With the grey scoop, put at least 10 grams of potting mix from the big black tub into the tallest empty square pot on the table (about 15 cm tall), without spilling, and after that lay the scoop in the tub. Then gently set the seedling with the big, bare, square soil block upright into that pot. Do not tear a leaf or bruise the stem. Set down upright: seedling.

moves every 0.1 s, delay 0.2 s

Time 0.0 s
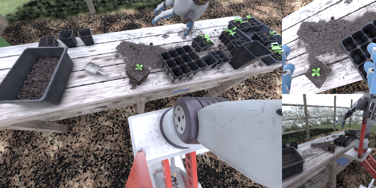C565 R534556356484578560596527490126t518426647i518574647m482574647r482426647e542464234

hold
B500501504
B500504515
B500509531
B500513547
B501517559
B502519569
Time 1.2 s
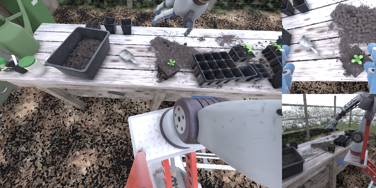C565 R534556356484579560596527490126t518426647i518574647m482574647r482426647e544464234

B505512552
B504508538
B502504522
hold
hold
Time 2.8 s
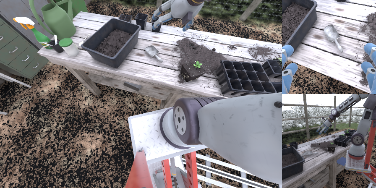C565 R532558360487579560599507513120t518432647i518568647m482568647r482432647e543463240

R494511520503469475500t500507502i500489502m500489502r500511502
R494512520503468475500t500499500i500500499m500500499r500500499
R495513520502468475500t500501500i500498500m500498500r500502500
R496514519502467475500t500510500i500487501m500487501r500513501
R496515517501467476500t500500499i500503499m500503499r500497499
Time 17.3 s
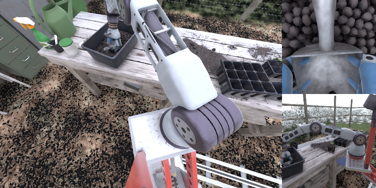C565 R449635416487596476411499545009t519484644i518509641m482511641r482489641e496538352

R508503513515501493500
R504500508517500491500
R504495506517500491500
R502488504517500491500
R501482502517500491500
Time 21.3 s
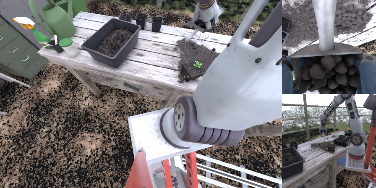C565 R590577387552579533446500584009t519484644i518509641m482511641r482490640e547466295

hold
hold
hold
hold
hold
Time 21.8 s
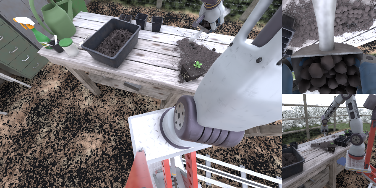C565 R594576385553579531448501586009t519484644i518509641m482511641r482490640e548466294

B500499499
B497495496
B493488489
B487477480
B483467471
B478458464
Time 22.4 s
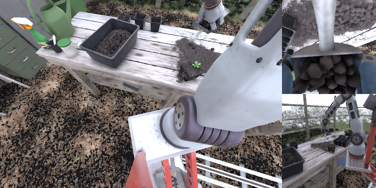C565 R594576385553579531448501586009t519484644i518509641m482511641r482490640e548466294

B476451458
B474444453
B474438449
B475435446
B477433444
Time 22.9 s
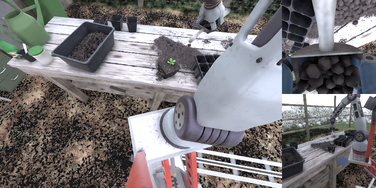C565 R594577385553579531448501586009t519484644i518509641m482511641r482490640e548466294

B480433444
B483434445
B487437448
B490443452
B493450458
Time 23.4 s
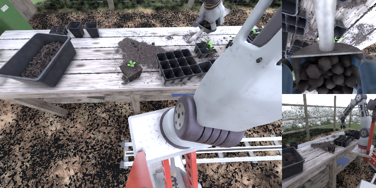C565 R594577385553579531448501586009t519484644i518509641m482511641r482490640e548466294

B495458464
B498466471
B499476479
B500486487
hold
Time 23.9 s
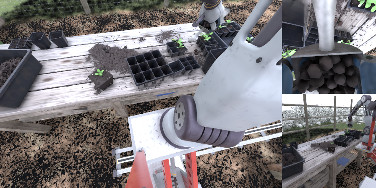C565 R594577385552579531448501586009t519484644i518509641m482511641r482490640e548466294

hold
hold
hold
hold
R500501500500503502500
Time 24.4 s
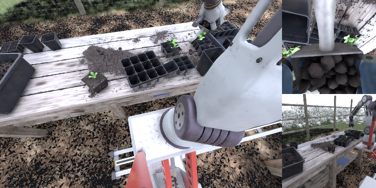C565 R594576385553579531448501586009t519484644i518509641m482511641r482490640e548466294

R501503499499507504500
R502505499498514508500
R503507499498519511500
R504509499498523514500
R505511498497525515500
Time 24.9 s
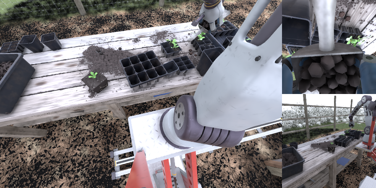C565 R594578384551582525457500590009t519484644i518509641m482511641r482490640e549467296

R505511498498526516500
R505511497499526517500
R505511496501525518500
R505511497502524518500
R506511496504523519500
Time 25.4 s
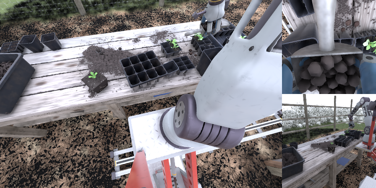C565 R596583383534594504499497600009t519484644i518509641m482511641r482490640e554471305

R506511496505522520500
R507511495507522520500
R506511495508521520500
R506511494510520520500
R506510495510518520500
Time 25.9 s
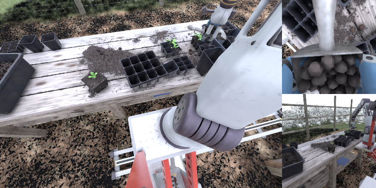C565 R598590381502600503540496592009t519484644i518509641m482511641r482490640e564474307

R505507495511514520500
R505504495513508520500
R505502495514504519500
R505501495515501517500
R505500496515500517500
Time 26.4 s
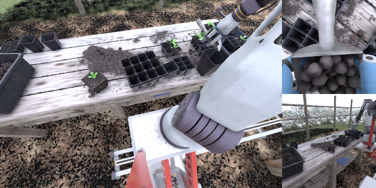C565 R599594379472593524564499577009t519484644i518509641m482511641r482490640e574475304

R506499495515500517500
R507500495515500517500
R507499494515500517500
R508500494515500517500
R508499493514500517500
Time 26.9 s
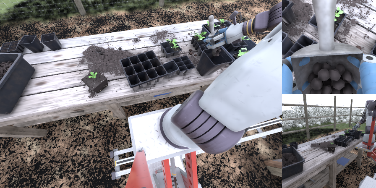C565 R601593377448571546565499576009t519484644i518508641m482511641r482490640e586480303

R509498492514500517500
R509496492515500516500
R510494491515500516500
R510493491515499517500
R512492490515499518500
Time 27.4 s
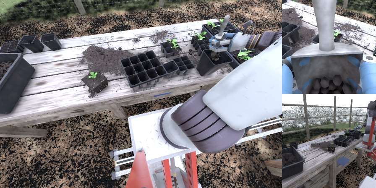C565 R605591374431540561566498575009t519484644i518508641m482511641r482490640e602490304

R513491489515500518500
R513489488515500517500
R513489488514500516500
R510491491511500513500
R507494494507500509500
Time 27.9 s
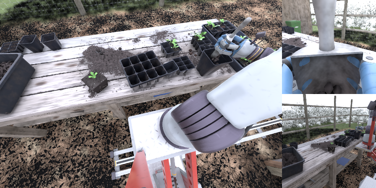C565 R611585369425501566566498575009t519484644i518508641m482511641r482490640e616503304

R503497497504500504500
hold
hold
hold
hold
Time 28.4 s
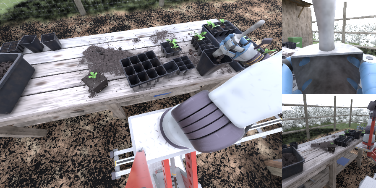C565 R614582366426484566567498574009t519484644i518508641m482511641r482490640e621509304

hold
R499499500
hold
R499500500
hold
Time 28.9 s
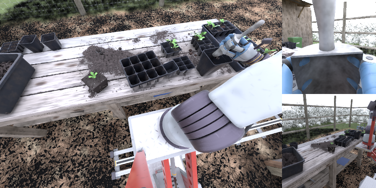C565 R614582366426484566567498575009t519484644i518508641m482511641r482490640e621509304

hold
hold
hold
hold
hold
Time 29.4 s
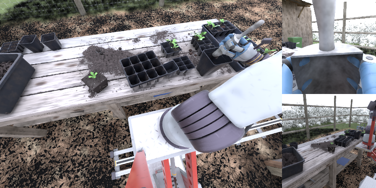C565 R613582366426484566567498575009t519484644i518508641m482511641r482490640e620509304

hold
R507497494503500504500
R512494490506500507500
R506495495506500507500
R495496504504500505500
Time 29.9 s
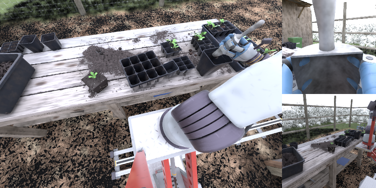C565 R614582365426482565567498575009t519484644i518508641m482511641r482490640e621510304

R498499502
R506499495500500499500
R503502498497500496500
R492503506495499494500
R490503508496500496500
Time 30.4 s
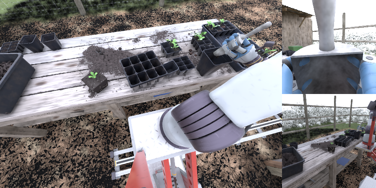C565 R616580364428473564567498574009t519484644i518508641m482511641r482490640e623513304

R496501503498500498500
hold
hold
hold
R498500502498500497500
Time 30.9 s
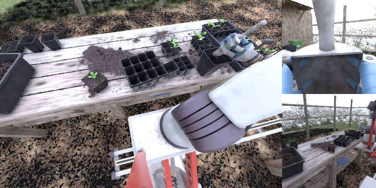C565 R614581365427480565566499575009t519484644i518508641m482511641r482490640e621510304

R496500504495500494500
R492500507490500488500
R488501510485500483500
R483501515479500476500
R480501518475500472500
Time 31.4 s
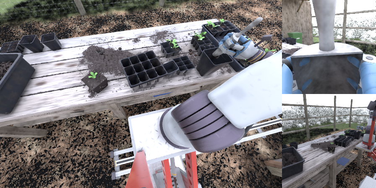C565 R612582367425494566566498575009t519484644i518508641m482511641r482490640e618506303

R480501517473500469500
R482502515472500468500
R484502513472500468500
R485502513472500468500
R487502512473500468500
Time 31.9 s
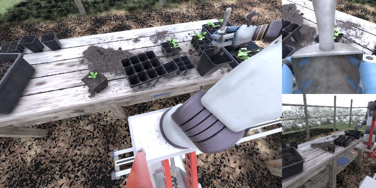C565 R603585375438557554565499576009t519484644i518508641m482511641r482490640e594483301

R489501511473500467500
R493497506473500467500
R497494502472501468500
R501493499472501468500
R500494499473500468500
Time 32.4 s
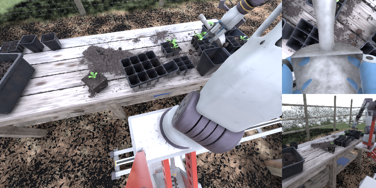C565 R599587379482597516564500577009t519484644i518508641m482511641r482490640e570473302

R487493501476494470500
R470492505480488474500
R450493509487482483500
R438494511494478491500
R432493511497476496500
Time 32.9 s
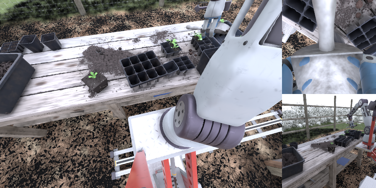C565 R593582379532593479556500583009t519484644i518508641m482511641r482490640e556475312

R431494510498475498500
R430494509499475498500
R430494507499476498500
R430495506499476498500
R431495505500477498500
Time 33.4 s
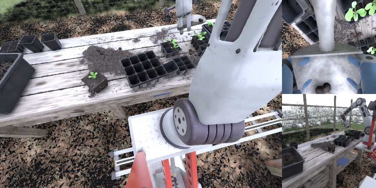C565 R560579385545589492517500599009t519484644i518508641m482511641r482490640e540473311

R430495502500477499500
R430496501500477499500
R430496499500477499500
R430496497501478498500
R431497496501478498500
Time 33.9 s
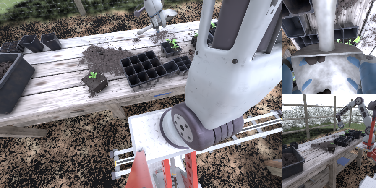C565 R525577388548587511476501597009t519484644i518508641m482511641r482490640e526472306

R431498494501478499500
R431499492501478499500
R431499490501478499500
R431499489501478499500
R432499487501478499500
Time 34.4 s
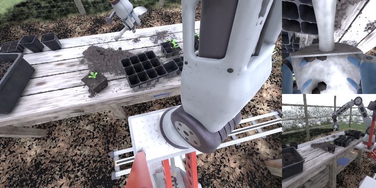C565 R489576386543585530441501581009t519484644i518508641m482511641r482490640e513474302

R432500485502478499500
R433501484502479499500
R434501482502479499500
R434502481502479499500
R435501478502478500500
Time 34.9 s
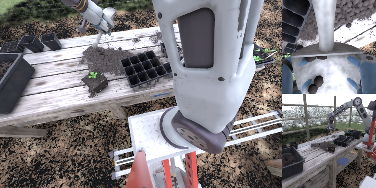C565 R455576380531583546416501554009t519484644i518508641m482511641r482490640e500477298

R434502478502478500500
R435502476502478500500
R436503474502479500500
R438503472502479501500
R438503471502479501500
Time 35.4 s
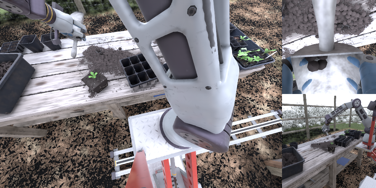C565 R421577369513581557402502519009t519484644i518508641m482511641r482490640e488482292

R439503469502479500500
R439504468502479500500
R442504467502479501500
R444504467502479501500
R452503470502481501500
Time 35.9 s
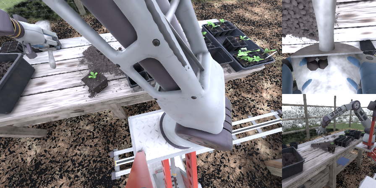C565 R389578354491579561401502483009t519484644i518508641m482511641r482490640e476488286

R460502475501485501500
R473501483500490501500
R483501489500493501500
R493500496
hold
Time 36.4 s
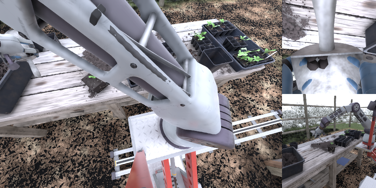C565 R368580342475578558409502459009t519484644i518508641m482511641r482490640e468494281

R500500500
hold
hold
hold
hold
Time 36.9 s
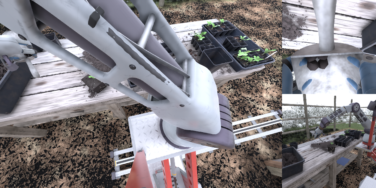C565 R367580341473577558410501457009t519484644i518508641m482511641r482490640e468494281

R501499500
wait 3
B500501500
B500506500
B500515500
B500527500
B500538500
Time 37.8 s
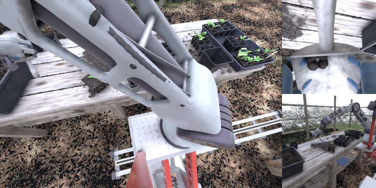C565 R367580341473577558410501457009t519484644i518508641m482511641r482490640e468494281

B500548500
B500556500
B501563500
B501568500
B500572500
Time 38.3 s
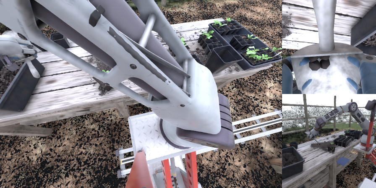C565 R367580341473577558410501457009t519484644i518508641m482511641r482490640e468494281

B500573500
B501573500
B501570500
B500566500
B500560500
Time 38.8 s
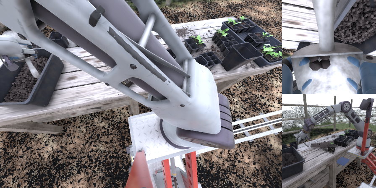C565 R367580341473577558410501457009t519484644i518508641m482511641r482490640e468494281

B501552500
B501543500
B500533500
B500522500
B500511500
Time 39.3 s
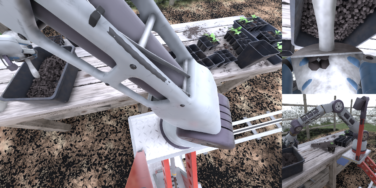C565 R367580341473577558410501457009t519484644i518508641m482511641r482490640e468494281

hold
hold
hold
hold
R500504500497500499500
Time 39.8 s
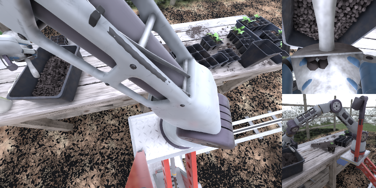C565 R367580341473577558410501457009t519484644i518508641m482511641r482490640e468494281

R500509501494500497500
R500517502488500494500
R500525502482500491500
R500535502475500488500
R500541502471500487500
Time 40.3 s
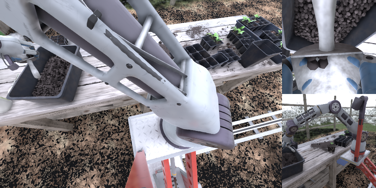C565 R368583341477583551410501457009t519484644i518508641m482511641r482490640e466496283

R499546501472499487500
R499550501475499489500
R499554501483500492500
R500554502491500496500
R500549499
